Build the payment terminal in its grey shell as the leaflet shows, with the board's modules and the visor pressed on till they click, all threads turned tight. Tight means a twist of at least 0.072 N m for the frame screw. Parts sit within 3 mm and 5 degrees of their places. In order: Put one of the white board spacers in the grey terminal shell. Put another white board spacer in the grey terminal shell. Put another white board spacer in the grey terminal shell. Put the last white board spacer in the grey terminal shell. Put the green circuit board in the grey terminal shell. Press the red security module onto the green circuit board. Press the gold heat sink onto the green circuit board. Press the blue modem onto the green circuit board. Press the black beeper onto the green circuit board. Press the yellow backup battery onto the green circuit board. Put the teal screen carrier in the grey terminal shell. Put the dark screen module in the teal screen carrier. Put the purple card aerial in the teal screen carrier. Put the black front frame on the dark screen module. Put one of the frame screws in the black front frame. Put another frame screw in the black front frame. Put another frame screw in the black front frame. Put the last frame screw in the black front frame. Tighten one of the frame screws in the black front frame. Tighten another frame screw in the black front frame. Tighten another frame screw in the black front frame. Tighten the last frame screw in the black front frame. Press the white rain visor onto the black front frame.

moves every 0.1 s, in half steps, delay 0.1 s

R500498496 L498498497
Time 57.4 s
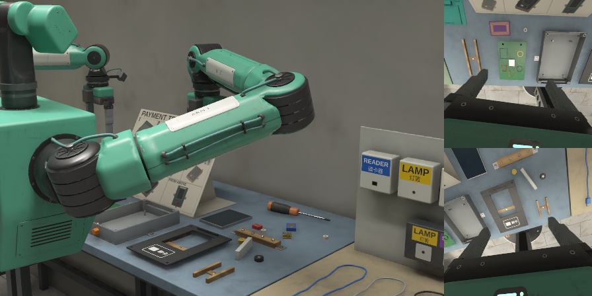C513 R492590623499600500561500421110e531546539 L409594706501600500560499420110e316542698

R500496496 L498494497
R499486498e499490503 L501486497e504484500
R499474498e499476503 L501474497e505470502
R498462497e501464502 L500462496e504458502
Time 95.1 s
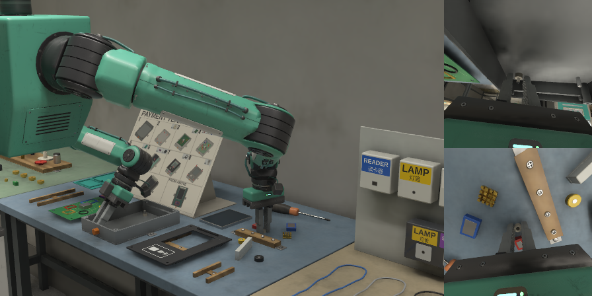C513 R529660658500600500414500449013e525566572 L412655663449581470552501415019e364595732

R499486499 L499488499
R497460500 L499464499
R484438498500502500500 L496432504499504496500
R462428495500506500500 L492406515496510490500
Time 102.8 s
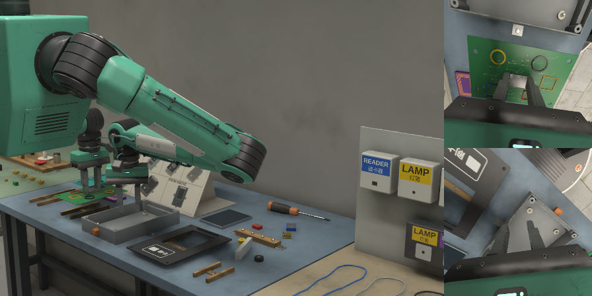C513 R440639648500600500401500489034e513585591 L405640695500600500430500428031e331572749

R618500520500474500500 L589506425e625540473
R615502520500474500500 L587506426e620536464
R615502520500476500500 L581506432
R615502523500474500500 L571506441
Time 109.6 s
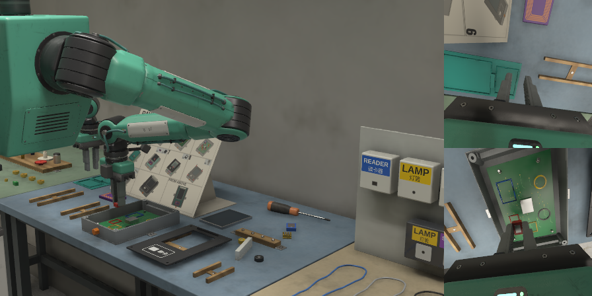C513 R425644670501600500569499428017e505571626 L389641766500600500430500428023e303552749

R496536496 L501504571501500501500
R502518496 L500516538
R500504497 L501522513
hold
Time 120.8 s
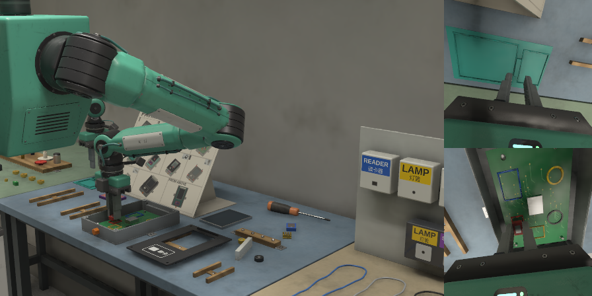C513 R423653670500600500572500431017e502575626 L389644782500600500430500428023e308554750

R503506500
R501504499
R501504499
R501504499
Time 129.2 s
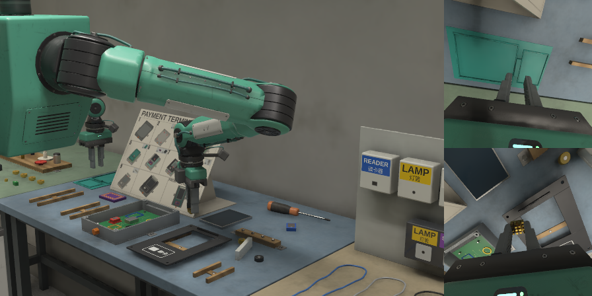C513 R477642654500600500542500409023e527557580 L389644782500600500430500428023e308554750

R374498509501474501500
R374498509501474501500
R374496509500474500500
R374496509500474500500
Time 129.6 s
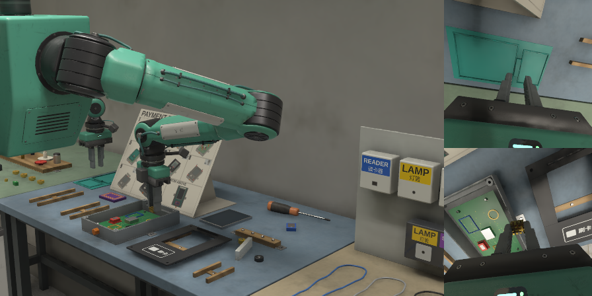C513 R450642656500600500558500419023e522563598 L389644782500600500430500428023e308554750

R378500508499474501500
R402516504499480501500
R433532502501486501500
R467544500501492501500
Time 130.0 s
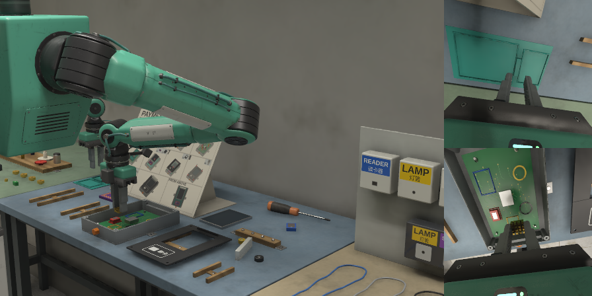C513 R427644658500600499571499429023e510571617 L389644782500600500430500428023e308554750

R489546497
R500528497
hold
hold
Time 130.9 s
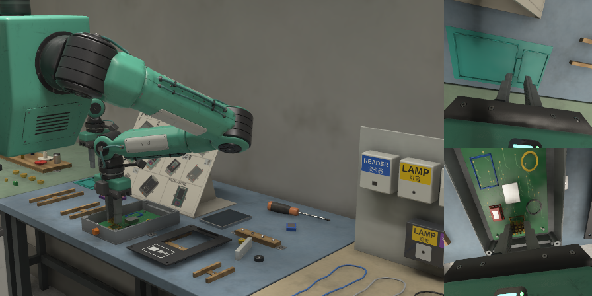C513 R424651658500600500572500431023e507576619 L389644782500600500430500428023e308554750

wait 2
R497502497
R496506496
R497510497
R500508497
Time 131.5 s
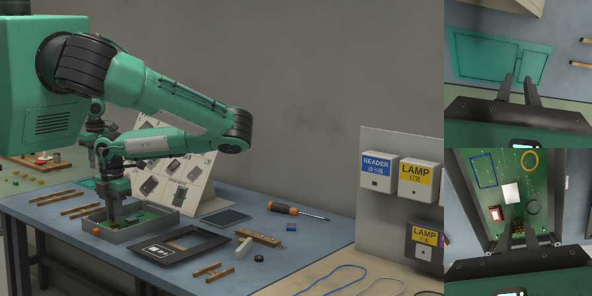C513 R424652658500600500572500431023e506577619 L389644782500600500430500428023e308554750

R501506499
R503506500
R501510499
R500512497
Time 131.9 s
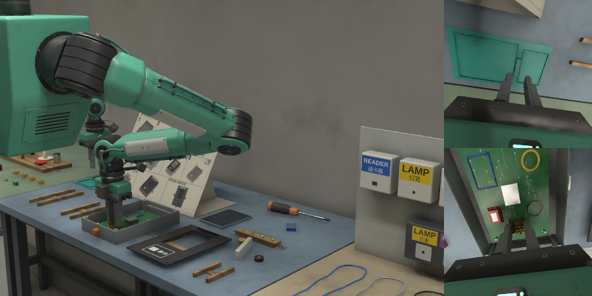C513 R425654659500600500572500431023e506577619 L389644782500600500430500428023e308554750

R500516497
R499524496
R500524497
hold
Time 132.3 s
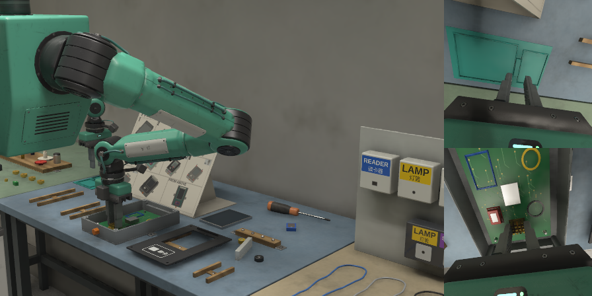C513 R425655659500600500572500431023e506578619 L389644782500600501430500428023e309554750

R500516497500502500500
R500510497
R500504497
R499500496
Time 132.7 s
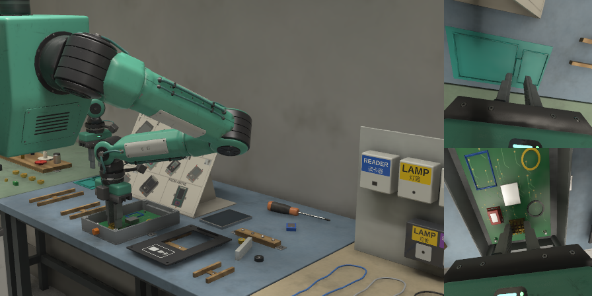C513 R425655659500600500572500431023e506578619 L389644782500600500430500428023e309555750

hold
hold
R500500497
hold
R500500497500500500510
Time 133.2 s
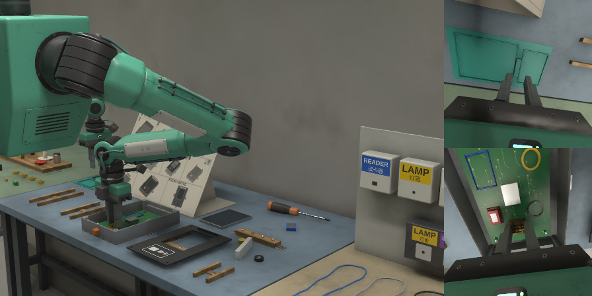C513 R424655658500600500572500431023e506578619 L389644782500600500430500428023e308554750

R500500497500500500507
hold
hold
R500494497
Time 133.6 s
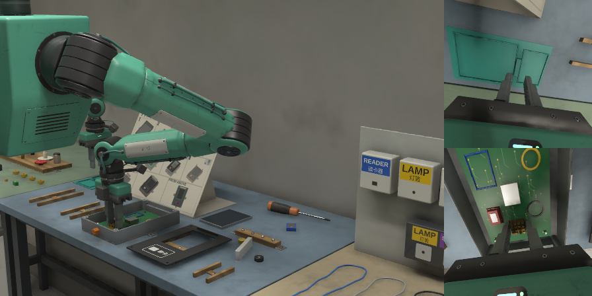C513 R424655658500600500572500431030e506578619 L389644782500600500430500428023e308554750

R503470497
R510446499501502499500
R535442500501506499500
R565454499500512500526
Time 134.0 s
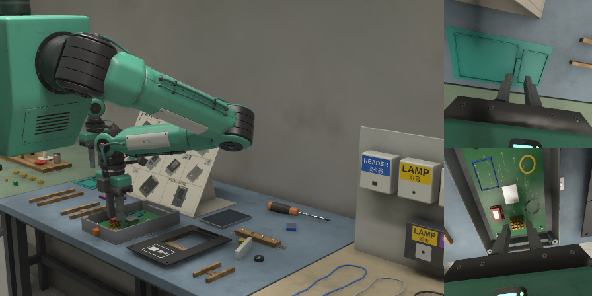C513 R426647659500600500571500430030e507575619 L389644782500600500430500428023e308554750

R598474501500520500500
R620490502500524500500
R627500504500526500500
R624502504500526500500
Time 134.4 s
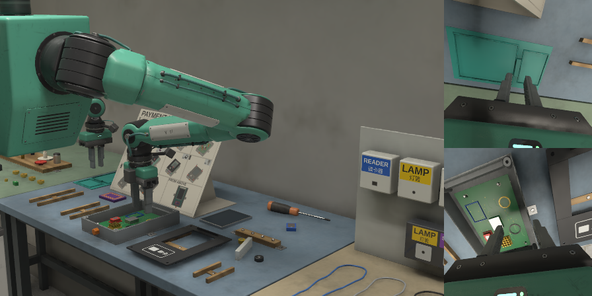C513 R447643660500600500560500420056e518566606 L389644782500600500430500428023e308554750

R624502504500524500500
R627500504500524500500
R627500504500526500500
R626502505501526499500
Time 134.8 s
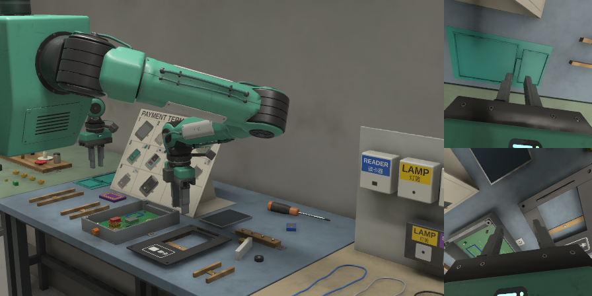C513 R474644661500600500544500410056e525560590 L389644782500600500430500428023e308554750

R627502504501526499500
R626500502500526500500e509480466
R624500504500526500500e506482478
R626500505500526500500
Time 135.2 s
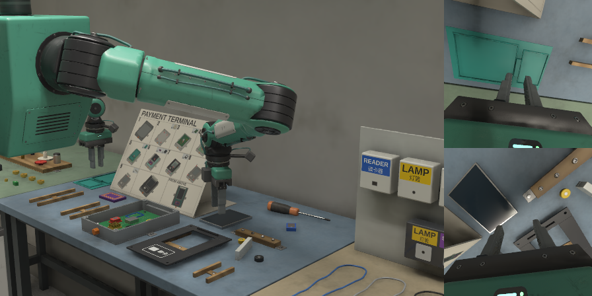C513 R501644662499600500526500404056e527556580 L389644782500600500430500428023e308554750

R624500504501524499500
R624500504501524499500
R626500505500526500500
R622502504500526500500
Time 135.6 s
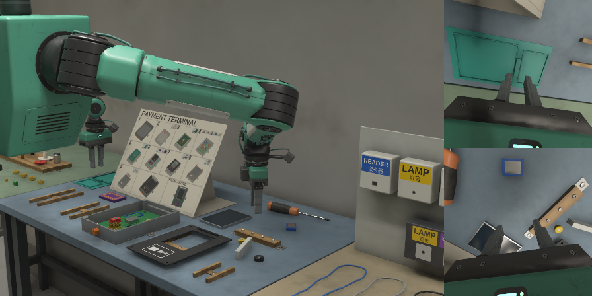C513 R528645664500600500508500400056e528554577 L389644782500600500430500428023e308554750

R607502503501522499500
R588502503501518499500
R554514502
R524524499500504497500
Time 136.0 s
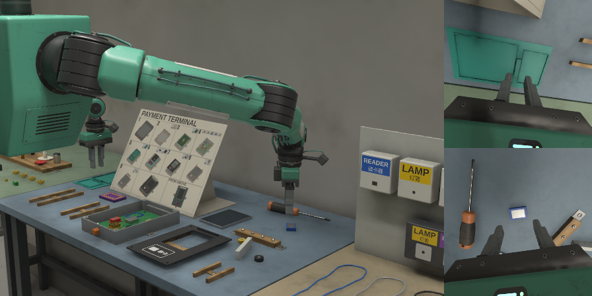C513 R549646665499600500493500400056e527555580 L389644782500600500430500428023e308554750

R507518499
R501506499500502500500
hold
R497498497500500500500
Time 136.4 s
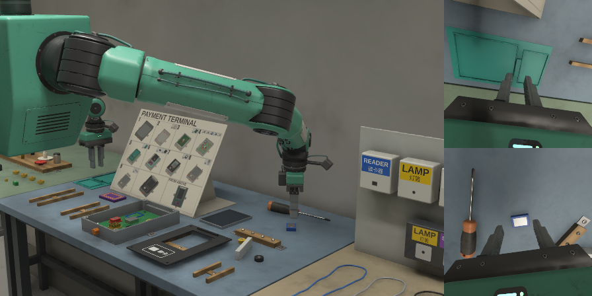C513 R551649665500600500492500400056e527557582 L389644782500600500430500428023e308554750

R497502497
R495520494500502500500
R490540493500504500500
R492544494500504500500
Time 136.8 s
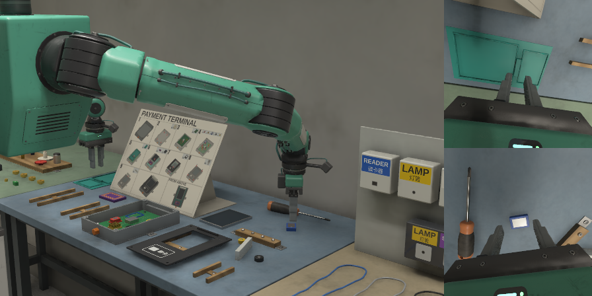C513 R551652665500600500491500400056e526558583 L389644782500600500430500428023e308554750

R496536496
R499518499
R499504499501500499460
R500498497501500499460
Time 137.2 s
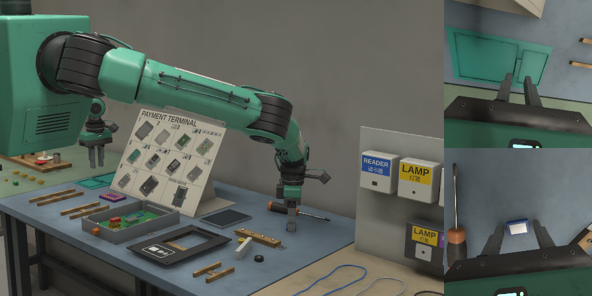C513 R550659665500600500489500401056e525562584 L389644782500600500430500428023e308554750

R499498496500500500460
R497498497500500500490
R499498499500500500490
R500498497500500500490
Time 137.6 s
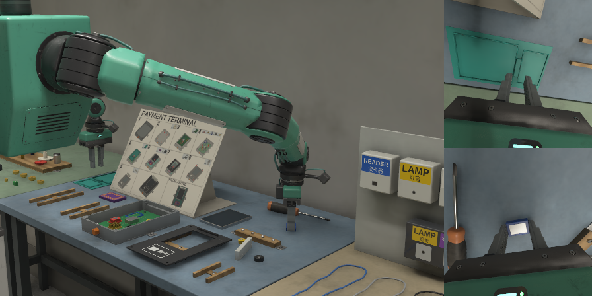C513 R550659664500600500489500401039e525562584 L389644782500600500430500428023e308554750

R499494499
R499472499
R493444498
R472428499500504500500
R443430498500510500500
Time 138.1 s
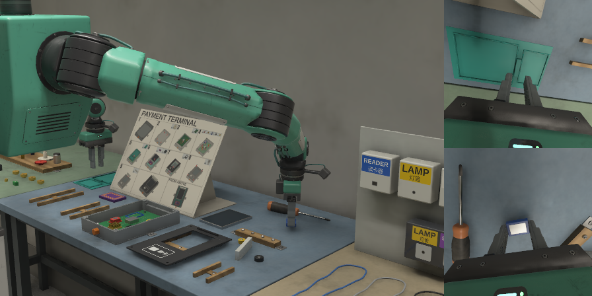C513 R549653664500600500489500401039e526559582 L389644782500600500430500428023e308554750

R411452502500514500500e508474485
R388478501500518500500
R377494503500520500500
R374498503500520503500
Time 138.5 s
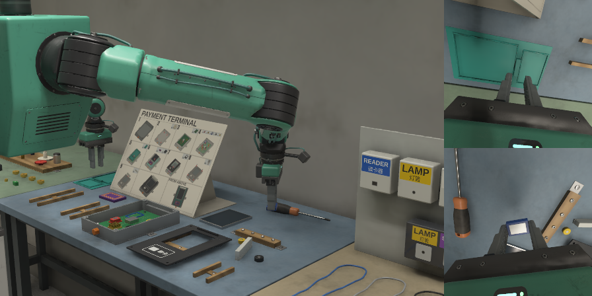C513 R533643665501600500480500402039e528554578 L389644782500600500430500428023e308554750

R375498505500520503500
R375496508500520500500
R378496511500520500500
R379498512500520500500
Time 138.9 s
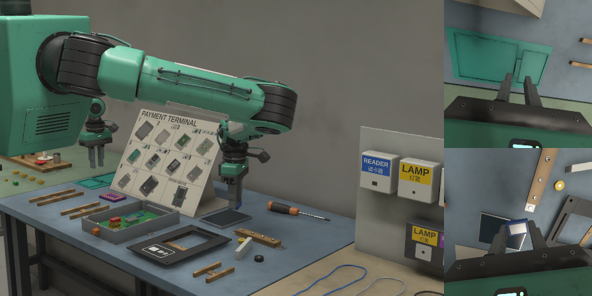C513 R506643666500600500466500406039e527556581 L389644782500600500430500428023e308554750

R376498518500520500500
R378496522501520501500e480526566
R378496525501520501500e475526573
R382498526500520500500e469528578
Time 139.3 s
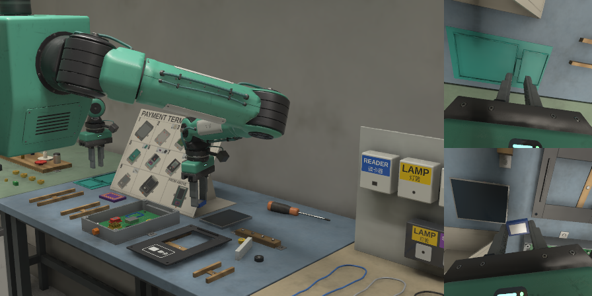C513 R480642670500600500452500412039e524562592 L389644782500600500430500428023e308554750

R382498529500520500500
R382496532501520501500
R382496532501520501500
R387500529501520501500
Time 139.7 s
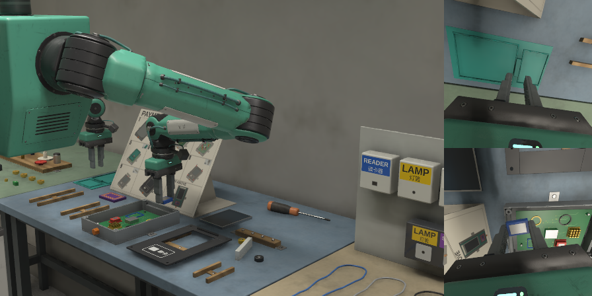C513 R455642677500600500440500420039e516568608 L389644782500600500430500428023e308554750

R410516524500516500500
R442534514500510500500
R471544508
R492542500
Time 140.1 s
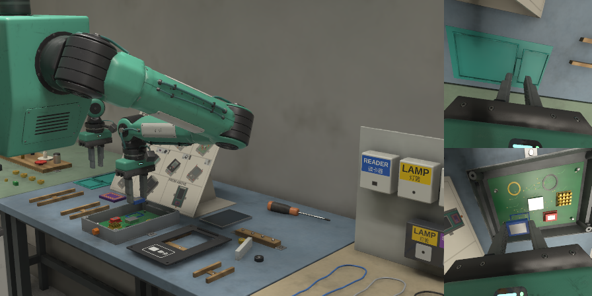C513 R436645682500600499431500427039e505575621 L389644782500600500430500428023e308554750

R500526497
hold
hold
R500498497
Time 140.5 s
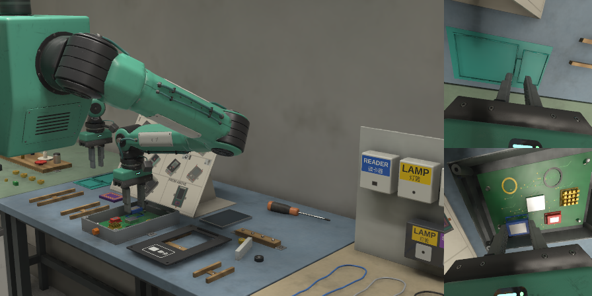C513 R435651682500600500431500428039e503579621 L389644782500600500430500428023e308554750

hold
R500504497500502500500
R499508499
R499508499
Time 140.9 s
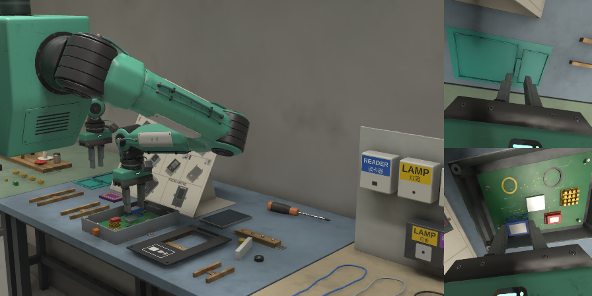C513 R435652682500600500431500428039e503579621 L389644782500600500430500428023e308554750

R499506499
R502506496
R503508494
R503510494
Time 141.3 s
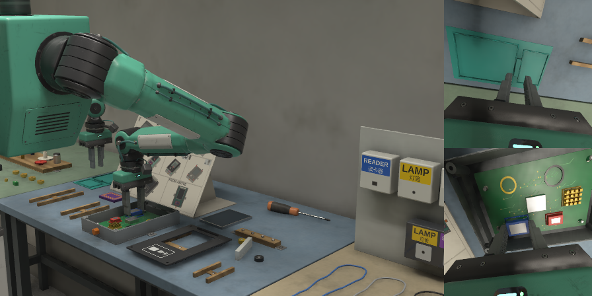C513 R435654682500600500431500428039e503580621 L389644782500600500430500428023e308554750

R500512497
R500516497
R499524499
R500526497
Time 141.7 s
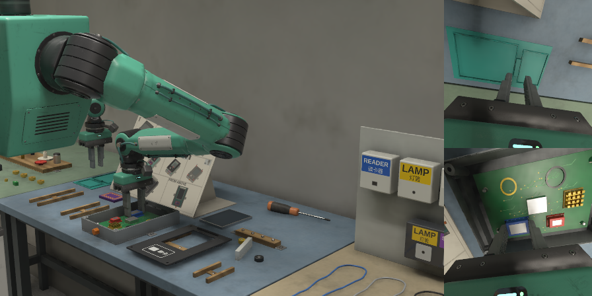C513 R435655682500600500431500428039e503580621 L389644782500600501430500428023e308554750

R500522497
R500516497
R500508497
R500504497
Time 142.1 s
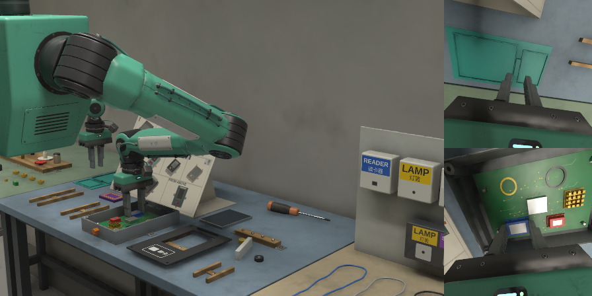C513 R435655682500600500431500428039e503580621 L389644782500600500430500428023e309555750

R500500497
hold
hold
hold
R500500497500500500510
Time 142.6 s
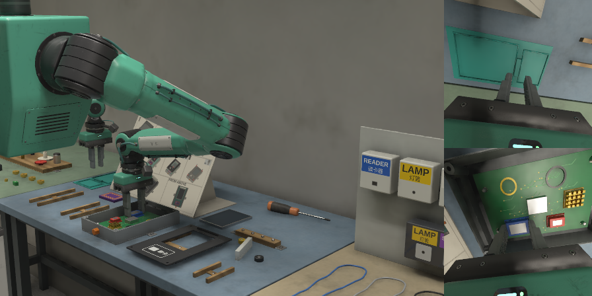C513 R435655682500600500431500428039e503580621 L389644782500600500430500428023e308554750

R500500497500500500507
hold
hold
R500494497
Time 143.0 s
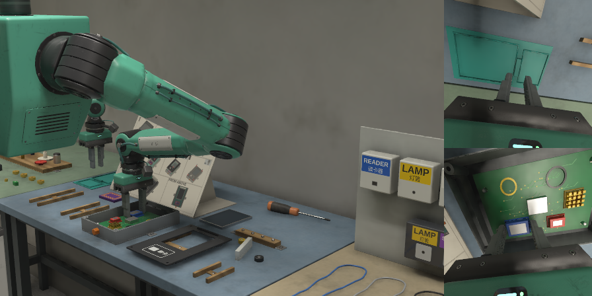C513 R435655682500600500431500428046e503580621 L389644782500600500430500428023e308554750

R502470496
R507446490
R528442474
R554452455500500500494
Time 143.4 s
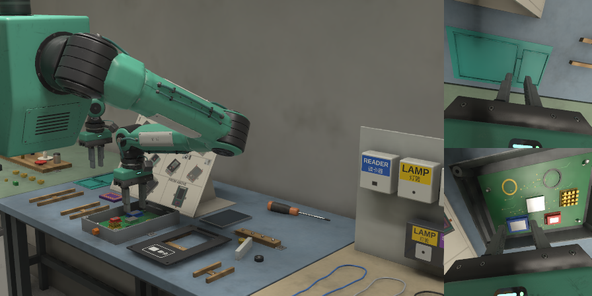C513 R436649682500600500431500428046e504578621 L389644782500600500430500428023e308554750

R578474434
R594492422
R599502418
R599502418
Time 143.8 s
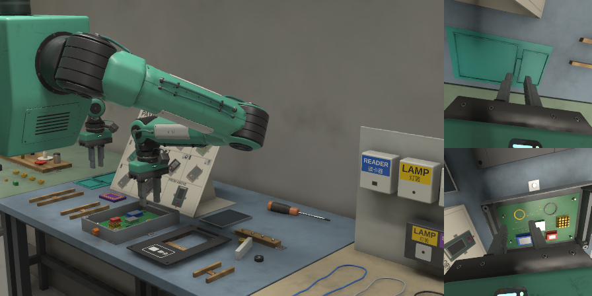C513 R451643670500600500431500428040e516572605 L389644782500600500430500428023e308554750

R600502417e540462385
R599502418e532460385
R600502417e522462383
R599502415e513462383
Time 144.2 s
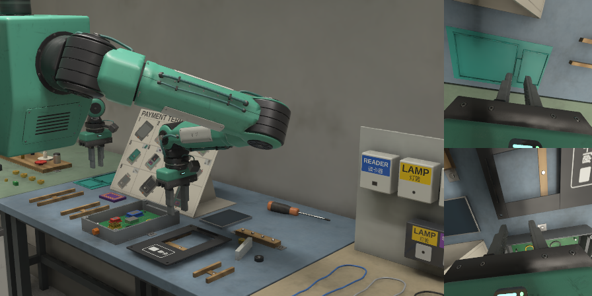C513 R472644653500600500431500428040e525564580 L389644782500600500430500428023e308554750

R599502415e506460387
R600502417e499460391
R601502418e492462398
R600500419e486464403
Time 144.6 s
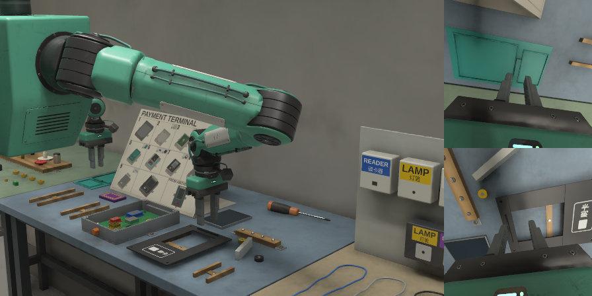C513 R493645636500600500431500428040e527556555 L389644782500600500430500428023e308554750

R600502417e481468413
R597502419e481466422
R586502428
R571502441
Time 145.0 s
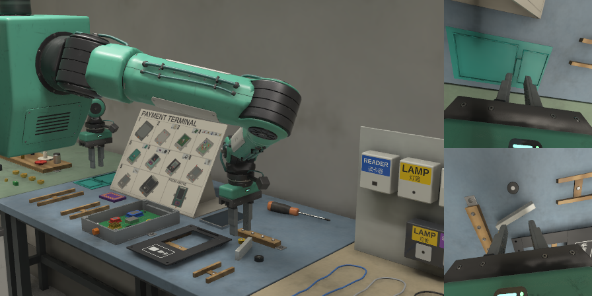C513 R514645619500600500430500428040e523548536 L389644782500600500430500428023e308554750

R545514460
R519524482
R504520496
hold
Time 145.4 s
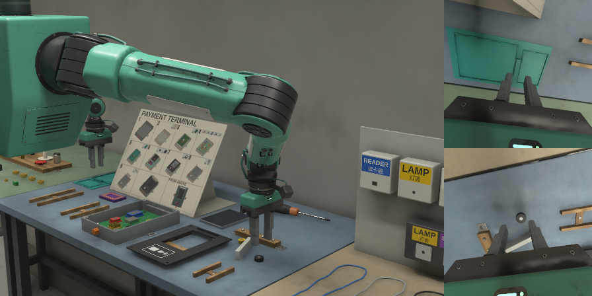C513 R525648610500600500430500428040e520546529 L389644782500600501430500428023e308554750

hold
hold
R497498497
hold
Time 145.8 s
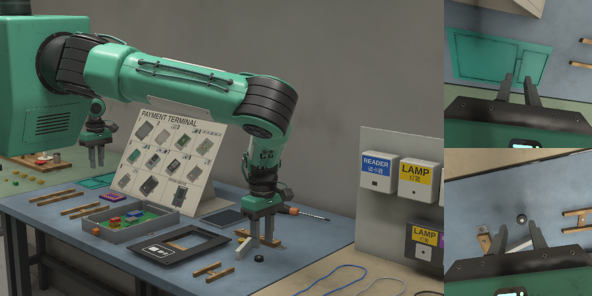C513 R525649610500600500430500428040e521547530 L389644782500600500430500428023e308554750

hold
R497498500
hold
hold
hold
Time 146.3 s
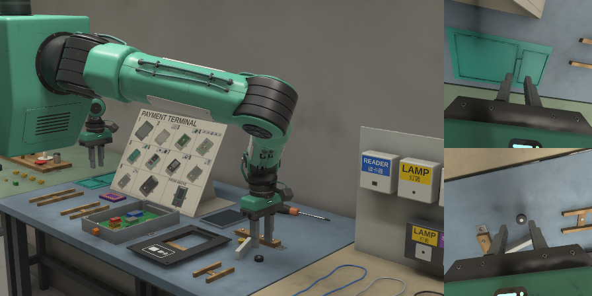C513 R525649610500600500430500428040e521547530 L389644782500600500430500428023e308554750

R492520494
R486540491
R487546493
R496536496
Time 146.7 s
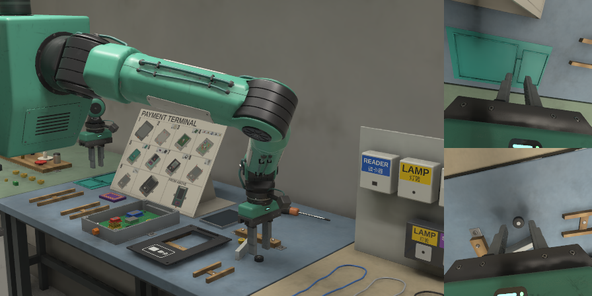C513 R523654609500600500431500428040e521548531 L389644782500600500430500428023e308554750

R499520499
R499506499500500500460
R499498499
hold
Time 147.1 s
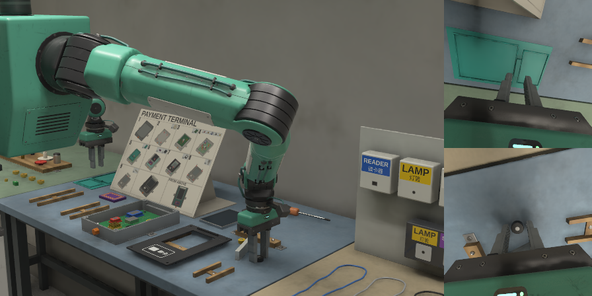C513 R523658609500600500431500428023e521551532 L389644782500600500430500428023e308554750

hold
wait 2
R499494499
R499472499
R494446503
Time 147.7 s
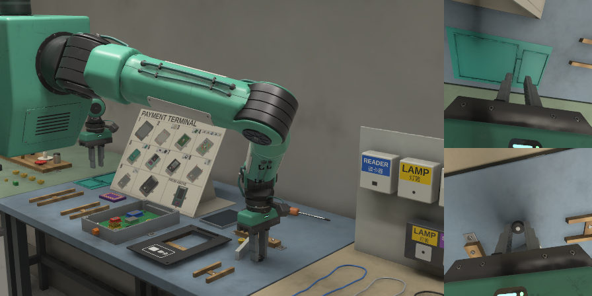C513 R523658609500600500430500428022e521550532 L389644782500600500430500428023e308554750

R476432512
R453432523
R427452539e512498527
R405478551e520512550
